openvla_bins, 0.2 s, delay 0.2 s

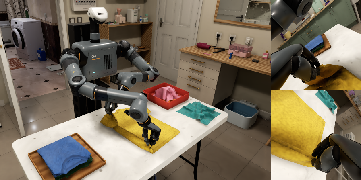R 70 269 1038, -9 97 22, 81 -6 58, 0, tips 17 41 122, 24 57 124, 6 55 123, -14 43 56. L -146 127 1190, -18 95 25, 60 -9 80, 0, tips 18 -43 121, 24 -58 124, 6 -55 123, -14 -43 57. Base. Camera 735, 4 -90 -43

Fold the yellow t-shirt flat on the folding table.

133 127 133 121 123 133 0 128 128 128 128 128 128 128 128 128 128 128 128 141 127 141 121 136 138 0 128 128 128 128 128 128 128 128 128 128 128 128 128 128 128
